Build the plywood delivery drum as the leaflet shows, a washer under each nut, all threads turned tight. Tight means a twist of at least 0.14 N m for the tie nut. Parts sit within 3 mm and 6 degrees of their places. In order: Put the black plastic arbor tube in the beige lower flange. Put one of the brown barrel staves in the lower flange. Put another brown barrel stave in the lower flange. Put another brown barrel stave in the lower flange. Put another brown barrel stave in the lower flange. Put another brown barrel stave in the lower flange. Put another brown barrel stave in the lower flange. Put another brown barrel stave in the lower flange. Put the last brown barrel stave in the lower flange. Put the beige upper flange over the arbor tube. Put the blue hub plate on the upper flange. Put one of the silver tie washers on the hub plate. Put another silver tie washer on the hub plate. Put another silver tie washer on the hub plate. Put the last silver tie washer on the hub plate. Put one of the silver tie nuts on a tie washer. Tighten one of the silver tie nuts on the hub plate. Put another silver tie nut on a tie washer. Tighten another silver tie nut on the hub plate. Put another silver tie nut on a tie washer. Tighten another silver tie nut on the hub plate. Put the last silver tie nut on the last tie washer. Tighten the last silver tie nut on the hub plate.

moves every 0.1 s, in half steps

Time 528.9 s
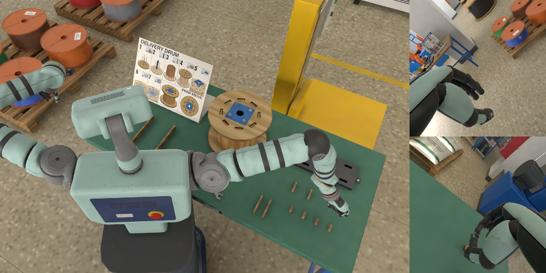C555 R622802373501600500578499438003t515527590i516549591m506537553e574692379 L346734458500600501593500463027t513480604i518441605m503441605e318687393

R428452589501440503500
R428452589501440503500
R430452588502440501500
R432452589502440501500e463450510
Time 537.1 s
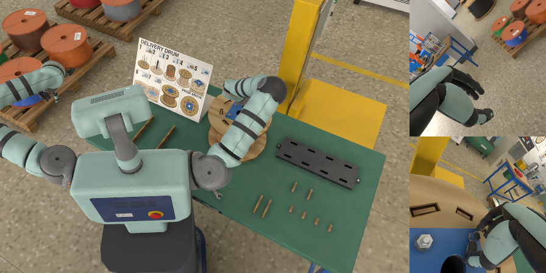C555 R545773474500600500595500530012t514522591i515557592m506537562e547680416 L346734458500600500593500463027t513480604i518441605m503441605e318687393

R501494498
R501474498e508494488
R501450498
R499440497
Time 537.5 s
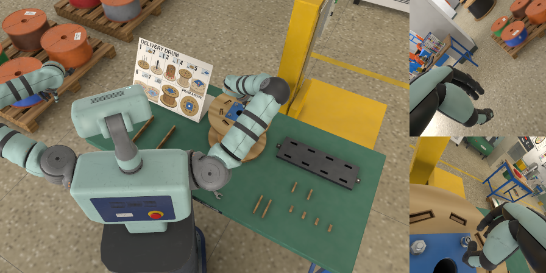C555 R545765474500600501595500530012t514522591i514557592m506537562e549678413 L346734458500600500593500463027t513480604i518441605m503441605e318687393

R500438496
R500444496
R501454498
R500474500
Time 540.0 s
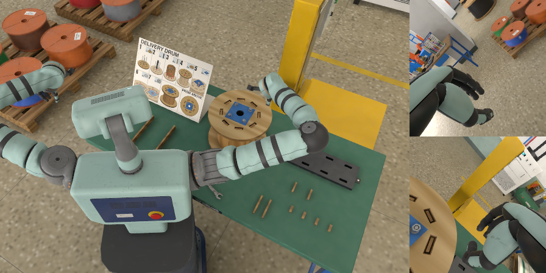C555 R561751469497600498546503589012t514522591i514557592m506537562e573689379 L346734458500600500593500463027t513480604i518441605m503441605e318687393

R442518522503456499500
R445512519503462499500e507526522
R452506514503468499500
R461502509504476497500
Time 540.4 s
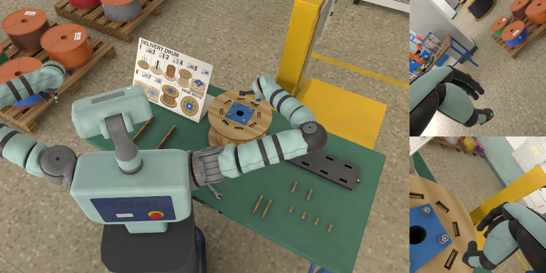C555 R549754474499600499518501598012t514522591i514557592m506537562e575695384 L346734458500600500593500463027t513480604i518441605m503441605e318687393

R475502505503486499500
R489498503502492501500
hold
R499498497500500500500
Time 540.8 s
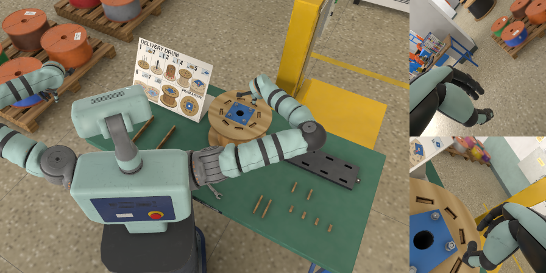C555 R546755475500600500510500599012t514522591i514557592m506537562e575696385 L346734458500600501593500463027t513480604i518441605m503441605e318687393

hold
R499496497
R499510497
R499534497
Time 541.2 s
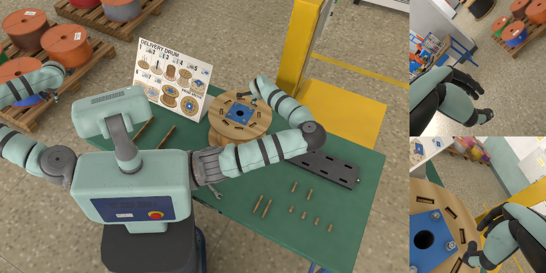C555 R546756475500600500510500599012t514522591i514557592m506537562e575697386 L346734458500600501593500463027t513480604i518441605m503441605e318687393

R497550496
R497552496501502498500
R496546498e502516514
R496532498
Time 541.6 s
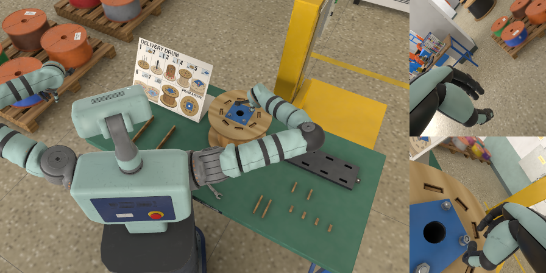C555 R545766474501600500511500599012t514522591i514557592m506537562e575701388 L346734458500600501593500463027t513480604i518441605m503441605e318687393

R499520497
R500520496
R499514497
hold
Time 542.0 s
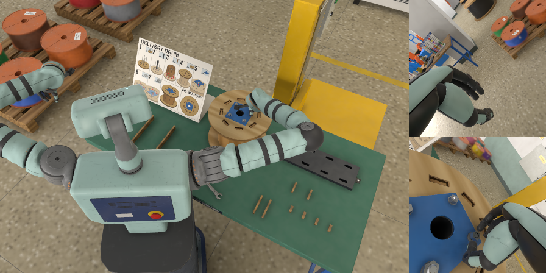C555 R545772474501600500511500599012t514522591i514557592m506537562e576703390 L346734458500600501593500463027t513480604i518441605m503441605e318687393

hold
hold
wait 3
R498496499
hold
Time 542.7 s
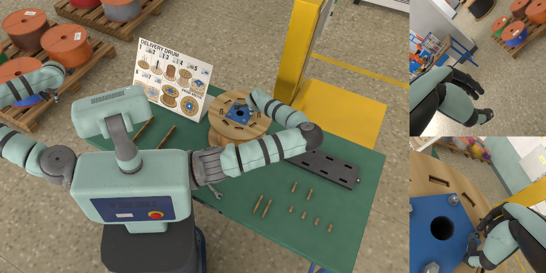C555 R545772475501600500511500599012t514522591i514557592m506537562e576703390 L346734458500600501593500463027t513480604i518441605m503441605e318687393

hold
hold
R501498498500504500500t500501500i500499500
R503498499502506501500t501506498i501495498m500500499
R501498498502504501500t500502500i500498500m499500500
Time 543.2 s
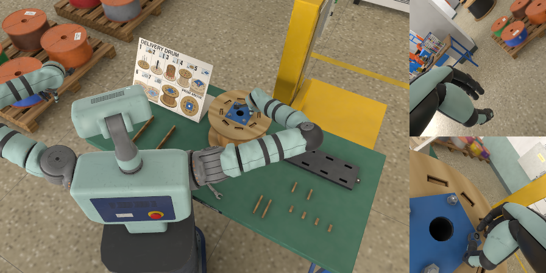C555 R545773475500600500514500599010t514524590i515555591m506537562e576703390 L346734458500600501593500463027t513480604i518441605m503441605e318687393

R501498498500502500500t500504500i500496500
R501496498500502500500i500496501
R499496497500510500500
R499498497500548500500t500504497i501495497m500500499
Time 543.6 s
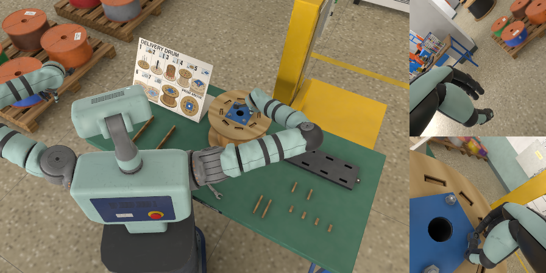C555 R545773475500600500516500599005t515526591i515551592m505537562e576703390 L346734458500600501593500463027t513480604i518441605m503441605e318687393

R499498497500588500500t501512493i502489493m501500497
R499498497500608500500t503519488i504483488
R498496499501614498500m500500497
R496494498501614498500t504520488i504483489m500500497e463520589
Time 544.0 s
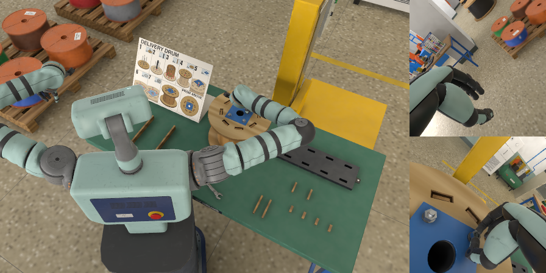C555 R546773474500600500581500559001t514529589i516548590m506537559e572712403 L346734458500600501593500463027t513480604i518441605m503441605e318687393

R496494500498614499500t504519489e453494591
R497494501498614499500t503518491i503485491m500500497e446476587
R498494499498616499500t504516492i503486492e445462577
R498496499498614499500t504513493i503488493m500500498e446464567
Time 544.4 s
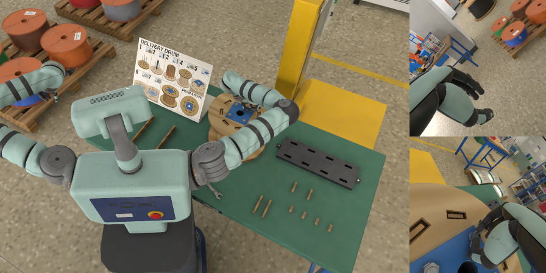C555 R545773474499600500599501487001t513529590i516548591m505537556e562708421 L346734458500600501593500463027t513480604i518441605m503441605e318687393

R500496500499614497500t504510495i502491495m500500498e452478554
R500494500499614497500t503508496i501493496
R500496500500614500500t503507497i501494497m500501498
R502496501502614501500t503506497i500494497
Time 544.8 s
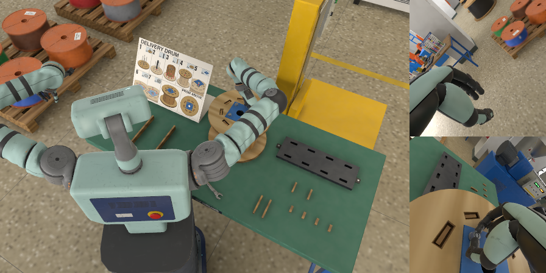C555 R544773474500600500544500410002t514529590i515549591m505537553e554708429 L345735458500600501593500463027t513480604i518441605m503441605e318687393

R502496501500614500500i501494497
R502498501500614500500
R503498499502614501500t502505498
R503498499501614503500e534560461
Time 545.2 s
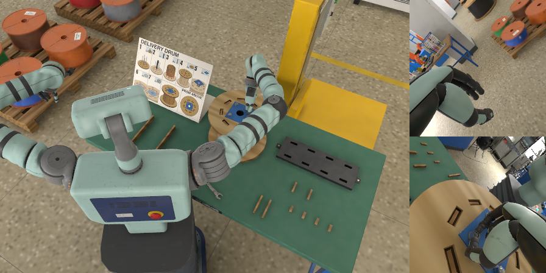C555 R544773475501600501460501408003t515528590i515549592m505538553e557717427 L345734458500600501593500463027t513480604i518441605m503441605e317687393

R503498499501614503500t501506497i501493496
R504498497502616501500t501507496
R504498497502616501500t501508496i502492496
R504498497501616503500t501510496i502490496
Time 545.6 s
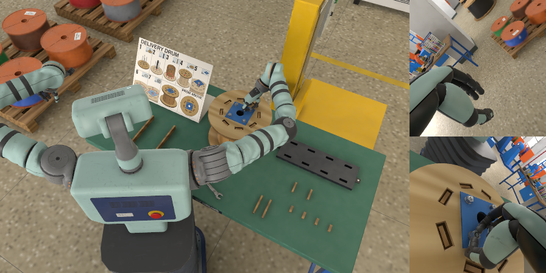C555 R544773475502600500404502472003t515528590i515549591m505538553e566730413 L346734458500600500593500463027t513480604i518441605m503441605e317687393

R504496497501614503500t502511495i502489495e530562412
R502496496502614501500
R503498495502616501500i501490495
R503498495504616502500t502509496i502492496e504554426
